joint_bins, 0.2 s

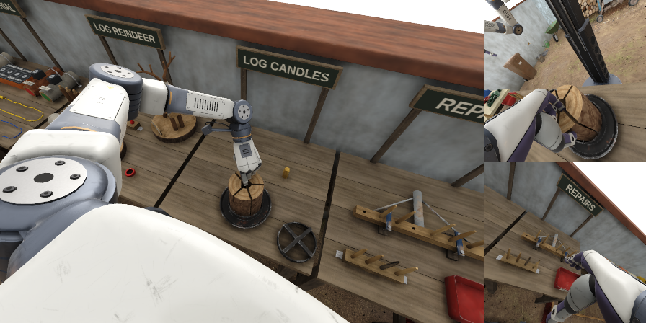R joints -24 42 29 144 45 -86 19, 356 -353 1130, 0 0 -100, 100 0 0, 96, tips 15 -12 123, 21 106 124, 4 106 125, -13 107 122, -28 104 102. L joints 65 52 -98 82 118 -70 -111, 433 265 953, -2 -1 -100, 62 79 -2, 25, tips 15 -20 124, 15 -73 125, 6 -45 63, -10 -42 56, -22 -41 51. Torso joints 901. Base. Head 35 55. Camera 109 41 1602, 47 33 -82, 57 -82 0

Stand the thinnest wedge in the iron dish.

128 128 128 128 128 128 128 255 128 128 128 128 128 128 128 128 128 128 128 128 128 128 128 128 128 128 128 128 128 128 76 127 145 131 127 110 131 128 128 128 128 128 127 128 128 128 128 128 128 128 128 128
